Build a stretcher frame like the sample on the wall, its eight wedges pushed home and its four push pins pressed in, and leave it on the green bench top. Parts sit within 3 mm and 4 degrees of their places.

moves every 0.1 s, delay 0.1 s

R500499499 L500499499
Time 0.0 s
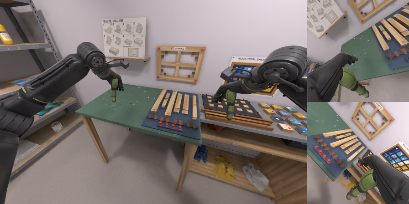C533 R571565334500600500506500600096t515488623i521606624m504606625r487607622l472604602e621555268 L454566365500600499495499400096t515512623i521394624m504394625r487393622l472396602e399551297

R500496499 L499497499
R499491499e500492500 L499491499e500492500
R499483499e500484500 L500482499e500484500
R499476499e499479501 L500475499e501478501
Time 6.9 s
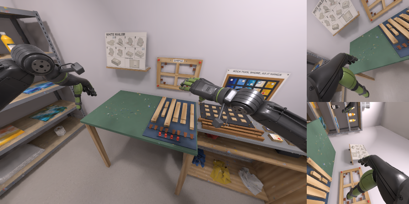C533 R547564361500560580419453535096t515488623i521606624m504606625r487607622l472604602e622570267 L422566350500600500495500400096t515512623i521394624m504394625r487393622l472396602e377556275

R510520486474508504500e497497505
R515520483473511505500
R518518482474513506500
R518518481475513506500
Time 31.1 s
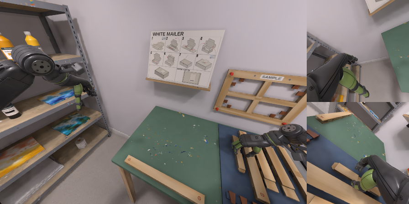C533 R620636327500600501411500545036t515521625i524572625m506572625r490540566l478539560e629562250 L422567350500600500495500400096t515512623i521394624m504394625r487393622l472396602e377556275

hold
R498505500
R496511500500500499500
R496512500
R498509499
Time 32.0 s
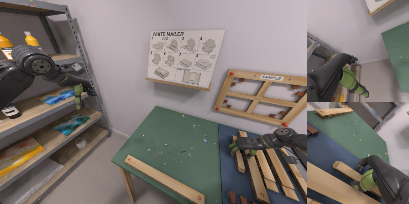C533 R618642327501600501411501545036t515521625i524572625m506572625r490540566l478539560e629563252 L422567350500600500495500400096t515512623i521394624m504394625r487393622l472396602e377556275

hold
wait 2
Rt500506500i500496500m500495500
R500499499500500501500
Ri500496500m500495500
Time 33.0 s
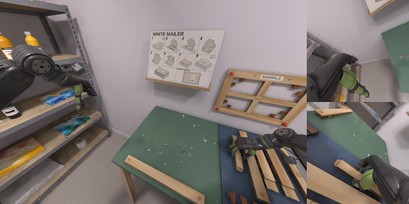C533 R618642327500600501411500545025t515526625i524567625m506566626r490540566l478539560e629564253 L422567350500600500495500400096t515512623i521394624m504394625r487393622l472396602e377556275

Rt502519495i499495498m500494497r500500497l501500497
R499497499t502524493i499492497m499490496
R499488499i499490497r500500497l501501497
R499478499t501520494r500500497l501500497
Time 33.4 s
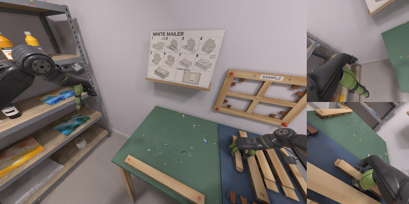C533 R618642327500600501411500545023t515528624i524567625m506566625r490540564l479539558e629564253 L422567350500600500495500400096t515512623i521394624m504394625r487393622l472396602e377556275

R497472500m500489496
R492470499r500500497l500500498
R478476500
R462485500r500500497l500500498e501492497 Le501500501
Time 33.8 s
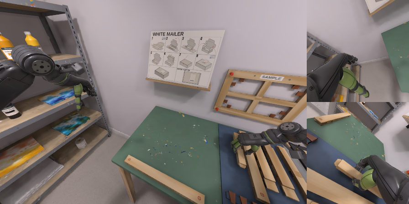C533 R616632327500600501411500545023t515528624i524566625m506566625r491540561l479539555e630561249 L422567350500600500495500400096t515512623i521394624m504394625r487393622l472396602e377556275

R452492500500499499500e499492501
R447496500r499501498l500501498
R446499499
R447499499
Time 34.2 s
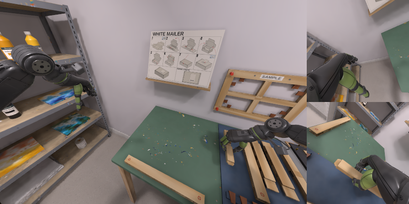C533 R597628328501600500410501545023t515528624i524566625m506566625r490540558l479540553e630558249 L422567350500600500495500400096t515512623i521394624m504394625r487393622l472396602e377556275

R447499499500499501500r500501499l500501499e494495517
R448499499e492493521
R447498500e489492525
R447499500t502520494r500501499e487491527
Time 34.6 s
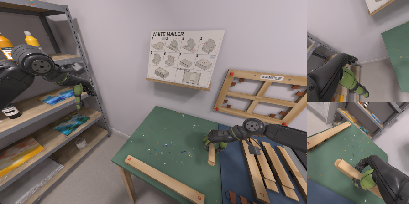C533 R574628328501600500410501544023t515528624i524566625m506566625r490541557l478541551e627556256 L422567350500600500495500400096t515512623i521394624m504394625r487393622l472396602e377556275

R447499499501499500500e483490531
R448498499
R448499499
R448499499500500500500
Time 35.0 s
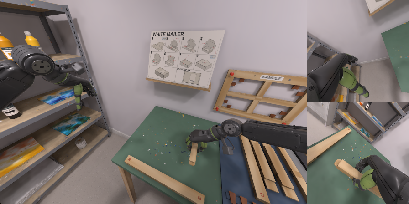C533 R551628329501600501410500543023t515528624i524566625m506566625r490542556l478541551e621552269 L422567350500600500495500400096t515512623i521394624m504394625r487393622l472396602e377556275

R448499500e472495533
R449500500e469496532
R457507499500500501500e470498528
R469513499
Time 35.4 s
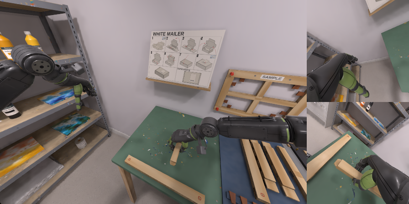C533 R529628329501600500409501542023t515528624i524566625m506566625r490542556l478541551e608548283 L422567349500600500495500400096t515512623i521394624m504394625r487393622l472396602e377556275

R484518499
R496519499
R501518498e499516503
R501515499e500519502
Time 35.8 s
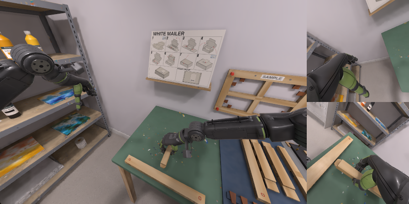C533 R520636329501600500409501542023t515528624i524566625m506566625r490542556l478541551e601551290 L422566349500600500495500400096t515512623i521394624m504394625r487393622l472396602e378556275

R501509499e502513500
hold
hold
hold
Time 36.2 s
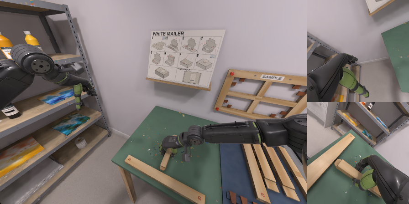C533 R520640329500600500409500542023t515528624i524566625m506566625r490542556l478541551e601556290 L422566349500600500495500400096t515512623i521394624m504394625r487393622l472396602e377556275

hold
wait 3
R501499500
hold
R501499499
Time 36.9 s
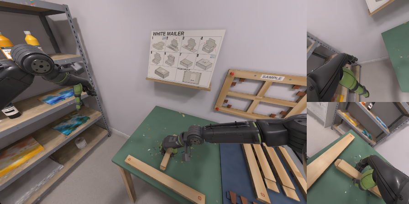C533 R520640329501600501409500542023t515528624i524566625m506566625r490542556l478541551e601556290 L422566349500600500495500400096t515512623i521394624m504394625r487393622l472396602e377556275

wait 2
R501500498
R501502498
R500503498
R500503498
R501504499
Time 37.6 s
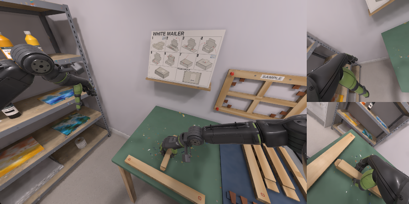C533 R520641329501600500409500542023t515528624i524566625m506566625r490542556l478541551e601557291 L422566349500600500495500400096t515512623i521394624m504394625r487393622l472396602e377556275

R501504499
R500504499
R500504499
R501504499
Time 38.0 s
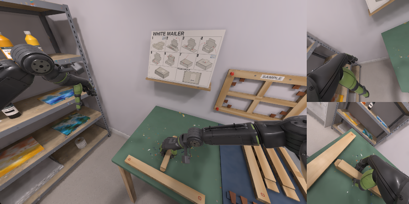C533 R520643329501600500409500542023t515528624i524566625m506566625r490542556l478541551e601558291 L422566349500600500495500400096t515512623i521394624m504394625r487393622l472396602e377556275

R501503499
R501499499
hold
hold
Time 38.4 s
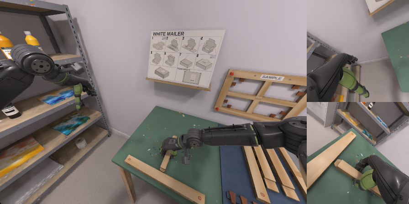C533 R520644329500600501409500542022t515528624i524566625m506566625r490542556l478541551e601559291 L422566350500600500495500400096t515512623i521394624m504394625r487393622l472396602e377556275

hold
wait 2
R500499497500499500500
R499500495
R499500494
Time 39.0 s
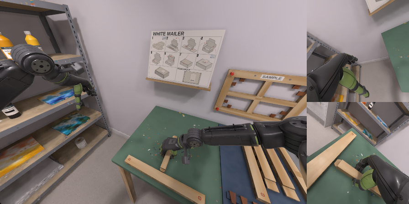C533 R520644329501600501409500542023t515528624i524566625m506566625r490542556l478541551e601558291 L422566349500600500495500400096t515512623i521394624m504394625r487393622l472396602e377556275

R498500494
R498500494
R498500494
hold
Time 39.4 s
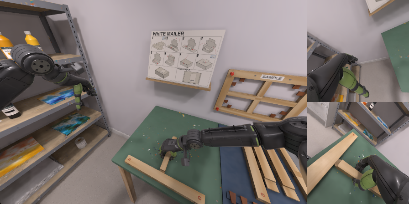C533 R519644327501600501409500542022t515528624i524566625m506566625r490542556l478541551e601559291 L422566349500600500495500400096t515512623i521394624m504394625r487393622l472396602e377556275

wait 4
Rt501511497i499495499m500495498
Rt500499500i500499500m500499500
Rt500498500i500502500m500502500
Rt500496500i500504500m500504500
Rt500496500i500505500m500505500
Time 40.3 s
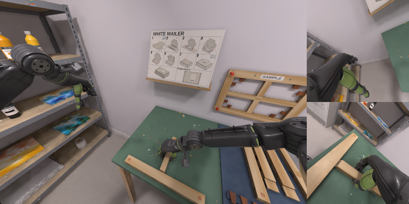C533 R519644326501600500409500542026t515526624i524568625m506567625r490542556l478541551e601559291 L422566349500600500495500400096t515512623i521394624m504394625r487393622l472396602e377556275

Rt500497500i500503500
Rt500498500r500500503l500500503
Rm500501500r500499504l500499503
Rt500499500m500501500r500498507l501498506
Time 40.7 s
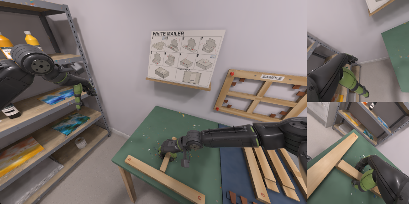C533 R519644326501600500409500541034t515522624i524571625m507571625r490542558l478541552e601559291 L422566349500600500495500400096t515512623i521394624m504394625r487393622l472396602e377556275

Ri500501500
Rr500499505l500500503
Rr500500502l500500502
R501495499r500500502l500500502
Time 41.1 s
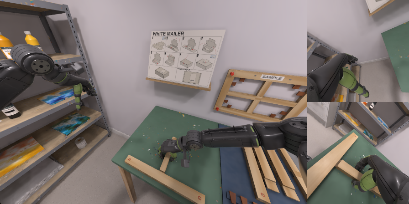C533 R519644326501600500409500541035t515522624i524572625m507572625r490540565l479540557e601559291 L422566349500600500495500400096t515512623i521394624m504394625r487393622l472396602e377556275

R501487499
R501482499
R501482499
R500487498
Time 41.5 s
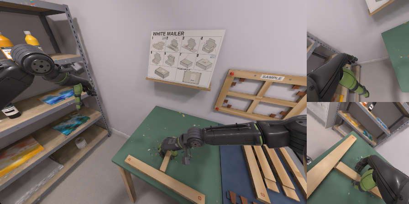C533 R519639326501600501409500542035t515522624i524572625m507572625r490540566l479539559e602557290 L422566349500600500495500400096t515512623i521394624m504394625r487393622l472396602e377556275

R500493499
hold
hold
hold
hold
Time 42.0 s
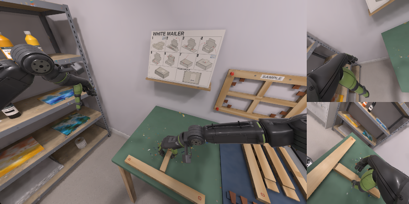C533 R519637326501600501409500542035t515522624i524572625m507572625r490540566l479539559e602555290 L422566349500600500495500400096t515512623i521394624m504394625r487393622l472396602e377556275

R505495498500503500500
R510490497500506500500
R516490496500509500500
R521494495500512500500
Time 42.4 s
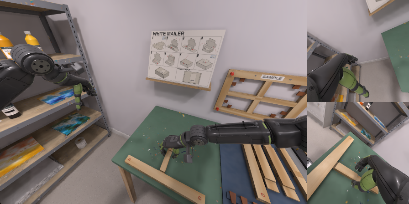C533 R521634325501600500412500547035t515522624i524572625m507572625r490540566l479539559e605554288 L422566349500600500495500400096t515512623i521394624m504394625r487393622l472396602e377556275

R525497495500514500500
R527499494500516500500e520504480
R531499493500518500500
R535499493500521500500
